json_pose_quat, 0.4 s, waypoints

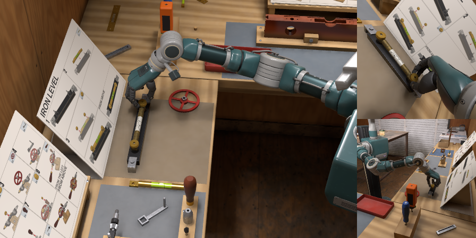R 746 -28 62, 1 0 -100, 74 68 0, 20, tips 14 29 125, 24 66 126, 6 64 125, -10 40 61, -21 40 55. Base. Camera 29 1102 1426, 31 -60 -74, -89 -45 -1
{"arm": {"position": [0.746, -0.028, 0.062], "rotation": [0.004, 0.403, 0.915, 0.001], "gripper": 0.020, "thumb": [0.014, 0.029, 0.125], "index": [0.024, 0.066, 0.126], "middle": [0.006, 0.064, 0.125], "ring": [-0.010, 0.040, 0.061], "little": [-0.021, 0.040, 0.055]}, "base": [0.000, 0.000, 0.000]}

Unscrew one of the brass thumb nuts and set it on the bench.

{"arm": {"position": [0.745, -0.027, 0.063], "rotation": [0.002, 0.610, 0.792, 0.000], "gripper": 0.026, "thumb": [0.015, 0.026, 0.125], "index": [0.024, 0.069, 0.126], "middle": [0.006, 0.067, 0.126], "ring": [-0.010, 0.040, 0.063], "little": [-0.021, 0.039, 0.057]}, "base": [-0.001, 0.000, 0.000]}
